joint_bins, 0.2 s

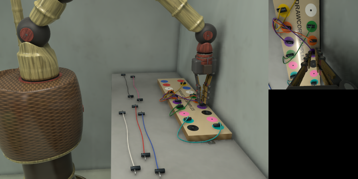R joints 26 40 22 69 0 46 81, 673 -316 62, 5 -2 -100, 96 -29 5, 14. Torso joints 207. Base. Camera 56 -1056 475, 35 86 -37, 93 -37 0

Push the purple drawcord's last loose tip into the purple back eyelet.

128 129 128 128 128 128 128 26 128 128 128 128
